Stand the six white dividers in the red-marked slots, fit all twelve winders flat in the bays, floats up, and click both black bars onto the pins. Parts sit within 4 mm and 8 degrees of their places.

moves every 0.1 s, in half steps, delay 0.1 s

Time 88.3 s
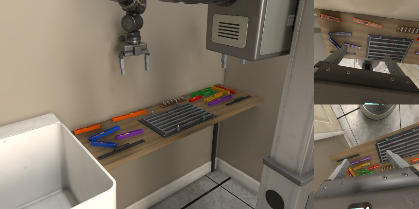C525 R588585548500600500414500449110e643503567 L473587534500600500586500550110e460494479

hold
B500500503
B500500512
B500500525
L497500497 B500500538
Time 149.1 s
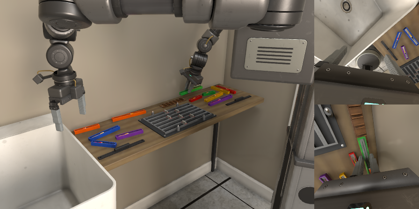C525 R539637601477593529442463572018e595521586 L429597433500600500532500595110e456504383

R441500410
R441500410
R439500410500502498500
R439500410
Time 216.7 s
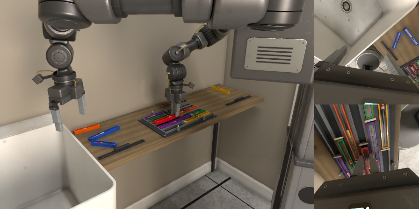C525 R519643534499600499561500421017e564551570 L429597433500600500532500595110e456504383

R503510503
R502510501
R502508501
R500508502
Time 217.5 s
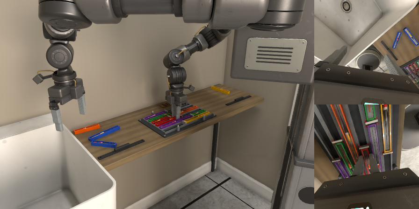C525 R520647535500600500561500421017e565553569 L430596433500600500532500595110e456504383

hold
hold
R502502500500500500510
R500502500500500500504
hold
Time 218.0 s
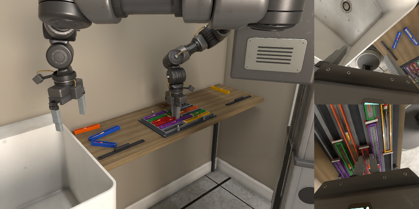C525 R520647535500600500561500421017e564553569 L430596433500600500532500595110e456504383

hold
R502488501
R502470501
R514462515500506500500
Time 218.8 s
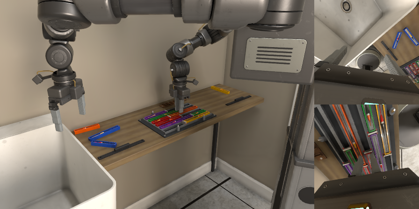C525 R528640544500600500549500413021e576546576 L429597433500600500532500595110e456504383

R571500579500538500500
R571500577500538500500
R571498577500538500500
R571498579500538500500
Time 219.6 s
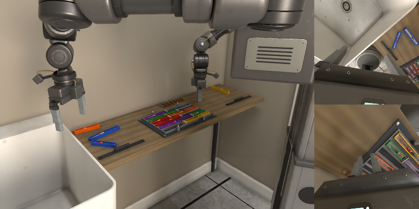C525 R556640576501600500497500400024e602531583 L430596433500600500532500595110e456504383

R571498577500538500500
R571498577500538500504
R568500576500536500500
R569500578500536500500
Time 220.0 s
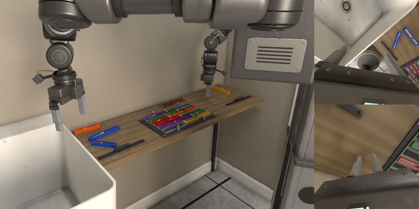C525 R571640593500600500470500405028e611523584 L430596433500600500532500595110e456504383

R569498578500538500500
R571498577502538500500
R571500577502538500500
R571500577500538500503
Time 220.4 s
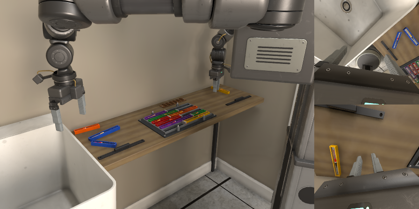C525 R586640610500600500445500417028e614521583 L430596433500600500533500595110e456504383

R568500574500536500500
R557502562500530500500
R542508545502522500500e485526498
R525516527502514500500
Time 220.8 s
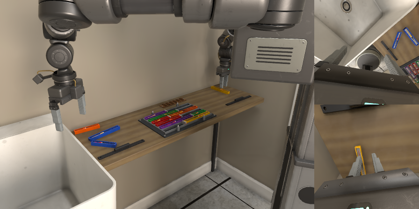C525 R600640626500600499425499434031e613525583 L430596433500600500533500595110e456504383

R510518514
R503516503
hold
R502502500
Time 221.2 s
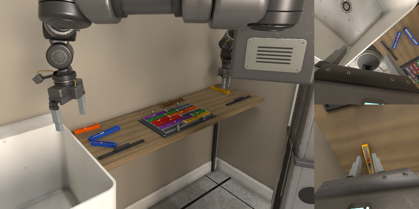C525 R603643629500600500421500439031e610531582 L429597433500600500533500595110e456504383

hold
hold
R500510500
R500520498
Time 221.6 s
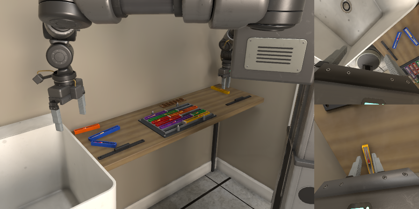C525 R603644629500600500421500439031e610531582 L430596433500600500532500595110e456504383

R498524499
R500518500
R500512500
hold
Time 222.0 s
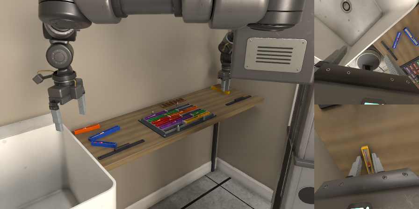C525 R603648629500600500421500439031e607536581 L429596433500600500533500595110e456504383

hold
hold
R500500500500502500482
hold
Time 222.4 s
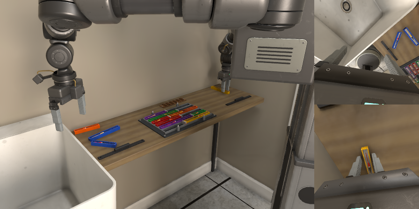C525 R603649629500600500421500439031e607537580 L430596433500600500533500595110e456504383

hold
hold
R500500498500498500493
hold
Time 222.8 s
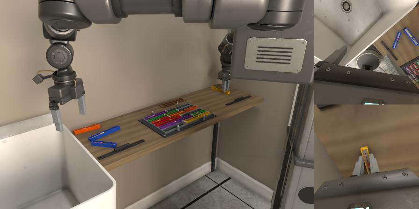C525 R603649629500600500420500439017e607537580 L430596433500600500533500595110e456504383

R500500500500500500500
hold
hold
hold
R500478500
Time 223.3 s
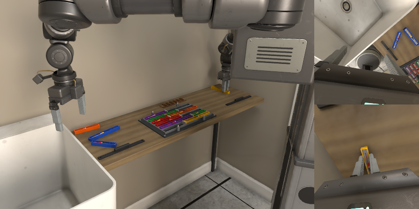C525 R603649629500600500421500439017e607537580 L430596433500600500533500595110e456504383

R497456497
R493446487500492500500
R481454472498482500500
R462472447498468500500
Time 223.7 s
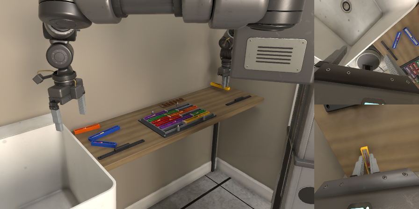C525 R602640628500600500423500436017e612528582 L430596433500600500533500595110e456504383

R443488426500454500500
R433498413500446502500
R431500412499444502500
R431500410498444500500
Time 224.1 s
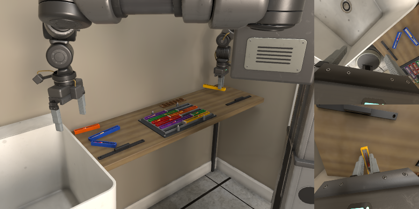C525 R590638612500600500449500414017e615518583 L429597433500600500532500595110e456504383

R431500410498444500500
R433500411498444500500
R433500411499444502500
R433500413500444502500
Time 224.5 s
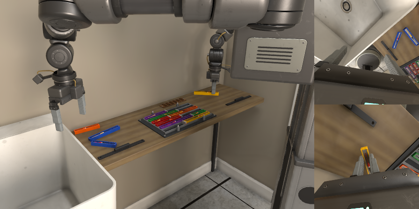C525 R575638593499600499489499401017e614519584 L430596433500600500532500595110e456504383

R433500413500444500500
R433500411500444500500e461532501
R433500411500446500500
R434500415500448502500
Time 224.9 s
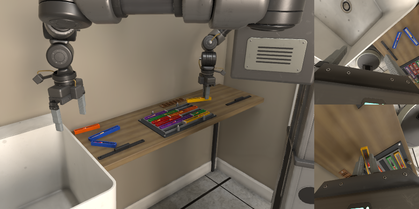C525 R561638574499600499531500405017e608525584 L430596433500600500533500595110e456504383

R442502424500452500500
R457508443498464500500
R475514465498478500500
R488518484500490500500
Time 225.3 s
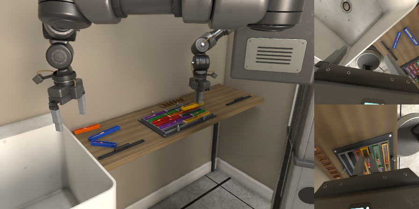C525 R550639559499600498558499419017e598534582 L429597433500600500533500595110e456504383

R497518495
R500512498
R500506500500500502500
hold
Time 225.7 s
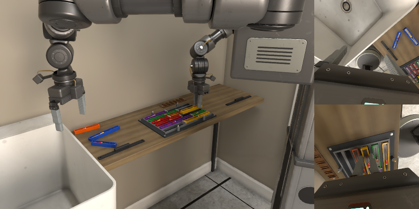C525 R549642558498600499561500421017e596537581 L429596433500600500533500595110e456504383

R502502500500500500500
hold
hold
hold
R500500498
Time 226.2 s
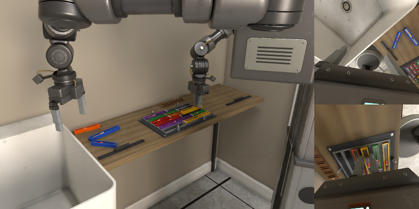C525 R550643558498600499561500421017e596537581 L429597433500600500532500595110e456504383

R497504497
R497508497
R497508497
R497508497
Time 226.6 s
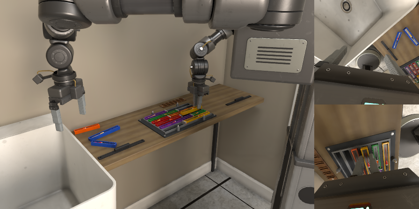C525 R549644558498600499561500421017e596538581 L429596433500600500532500595110e456504383

R500508498
R500510498
R500510500
R500508500501500498500
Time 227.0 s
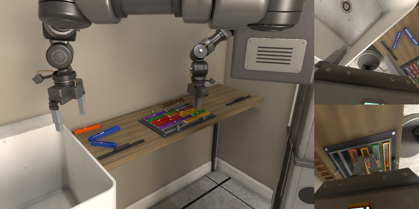C525 R549646557498600499561500421017e595539581 L430596433500600500533500595110e456504383

R500508500
R500506498501500498500
hold
hold
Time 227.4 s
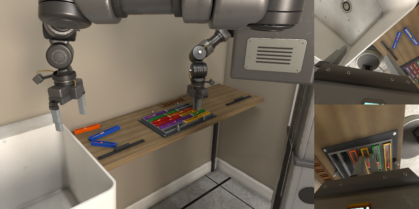C525 R549647557500600500561500421017e594541580 L429596433500600500533500595110e456504383

hold
R500502500500500500510
R500502500500500500504
hold
hold
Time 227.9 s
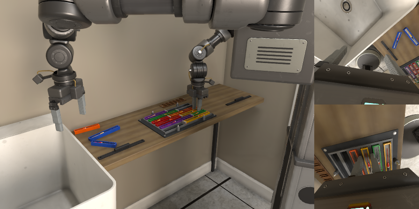C525 R549647557500600500561500421021e594541580 L430596433500600500532500595110e456504383

R500492500
R500476500
R500464500
R502458500
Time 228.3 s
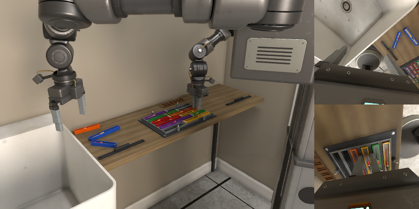C525 R549644557500600500561500421021e594540580 L429596433500600500533500595110e456504383

R500460500
R500468500
R500482500
R500492500
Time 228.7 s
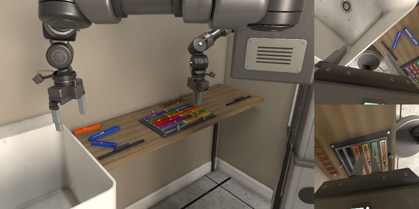C525 R549637557500600500561500421021e595536582 L429596433500600500533500595110e456504383

hold
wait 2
B500500503
B500500506
B500500506
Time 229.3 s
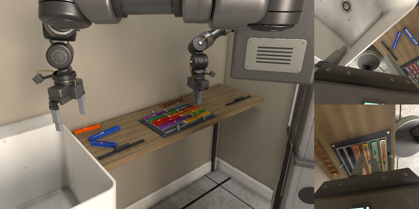C525 R549636557500600500561500421021e595535582 L430596433500600500532500595110e456504383

B504500510
B511500523
L498502499 B520501541
R491500498 B526501552
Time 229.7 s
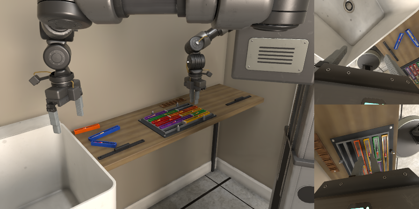C525 R543636556500600500564500423021e588535583 L428596427500600500529500596110e456504379

L490506494 B527501552
B523501543
B514500528
L511492503
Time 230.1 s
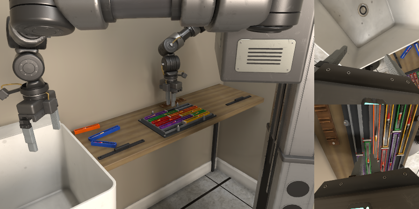C525 R511636550501600500574499433021e554535584 L417597406501600500514500599110e454504362

R512500505 L510492508
hold
hold
R495500497
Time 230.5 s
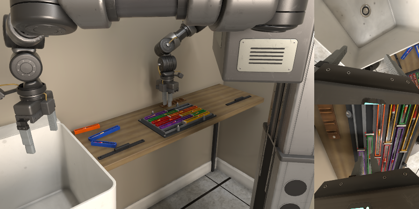C525 R510636550500600500576500435021e550535584 L418596404500600500513500599110e454504361

hold
hold
hold
hold
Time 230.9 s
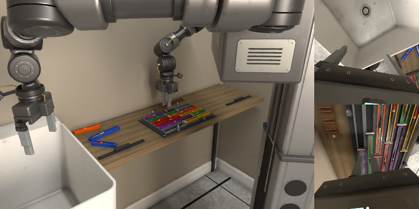C525 R509636550500600500576500434021e550535584 L417597404500600500513500599110e454504361

hold
R477500491502502501500
R452500481504504501503
R425500471505508503500
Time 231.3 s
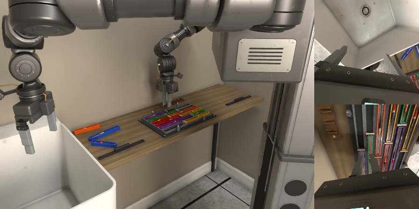C525 R508636549500600500575500434021e549536583 L418596404500600500513500599110e454504361

R407502467507510504500
R398502463508510506500
R393502460510510506500
R395500460509512504500e408524444
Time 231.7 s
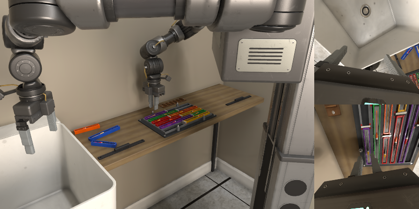C525 R489637542497600505571506429024e534544576 L418596404500600500513500599110e454504361

R395500460508512506503e404506443
R396500462508510506500e407500440
R396500462508510506500e413504433
R395502460508512506500
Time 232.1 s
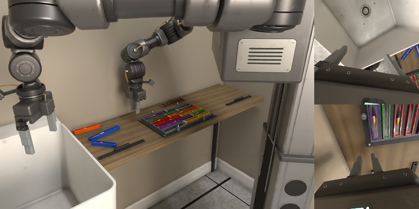C525 R467637534493599511564513424027e514547563 L418597404500600500513500599110e454504361

R395502460508512508500
R393500460508510508500
R396500462508510508504
R400500463508510506500
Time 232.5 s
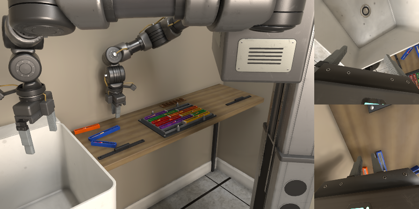C525 R444637525490598517557520420027e498548546 L418596404500600500513500599110e454504361

R405502466508510506500
R423508473506508507500
R447514484503504505500
R470518497503502503500
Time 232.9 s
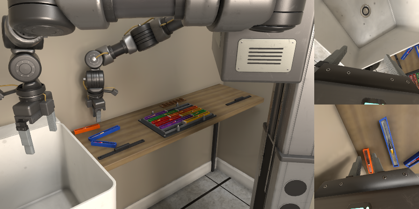C525 R423639517487596523550526417031e484546520 L418597404500600500513500599110e454504361

R486520503
R497514503
hold
hold
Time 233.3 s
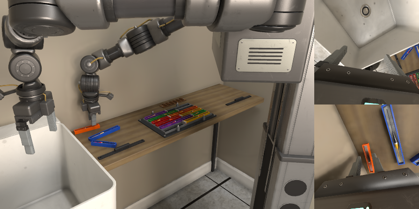C525 R420642517487596524549527417031e483546516 L418596404500600500513500599110e454504361

hold
R496514501
R494530501498498500500
R495532503
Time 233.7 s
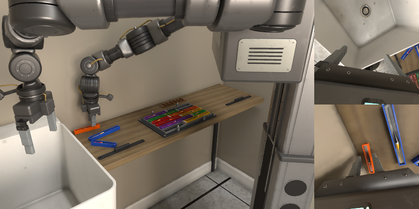C525 R420644518486596524549527417031e483547514 L418596404500600500513500599110e454504361

R495524505
R499514502
R500506502e502506491
R500502502
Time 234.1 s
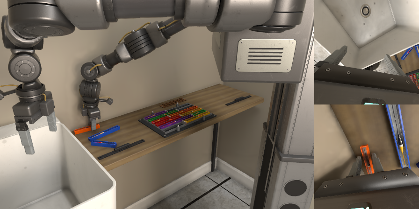C525 R419648518486596523550527418031e482549504 L418597404500600500513500599110e454504361

hold
hold
R500498500502500500482
hold
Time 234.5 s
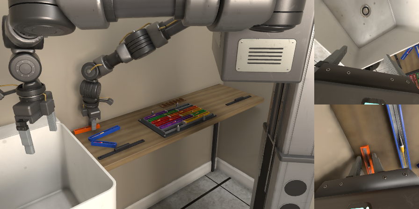C525 R419648518486596523550527418031e482549505 L418596404500600500513500599110e454504361

hold
hold
hold
R500500500500500500492
hold
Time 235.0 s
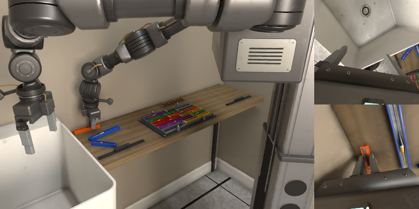C525 R419648518486596524550527418018e482549504 L418596404500600500513500599110e454504361

hold
R501480494499500502500
R505462488
R520454491500500498500
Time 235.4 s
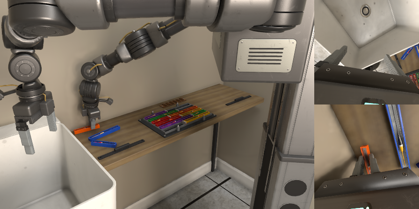C525 R419647517485596524549528418018e482549508 L418597404500600500513500599110e454504361

R531454490
R556466494e527494584
R582484498500498500500e541508593
R599496502500496500500e553518588
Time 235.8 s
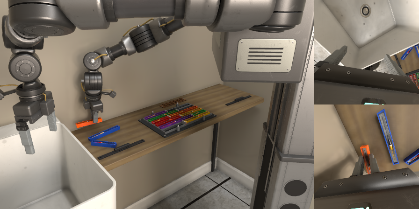C525 R426638516485596524550528418018e486547526 L418597404500600500513500599110e454504361

R606500503498496499500e555520575
R606500503498496499500e549510566
R605500501e535490559
R607502500500496498500e523476552
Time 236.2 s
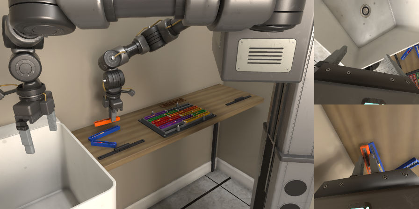C525 R447637516484596522552527419018e497550543 L418596404500600500513500599110e454504361

R605502501e515468544
R605502501500498498500e511468536
R608500502500496498500e512472530
R606500503e510480524
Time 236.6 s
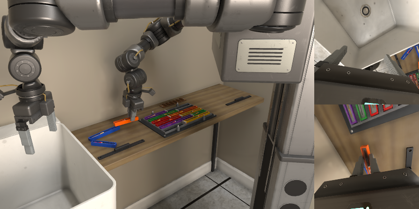C525 R469637516484596522554527420018e501544553 L418596404500600500513500599110e454504361

R606500503500498500500e513490519
R605502501500496500500e509496512
R605502501e511504510
R604500503500496498500e519514512
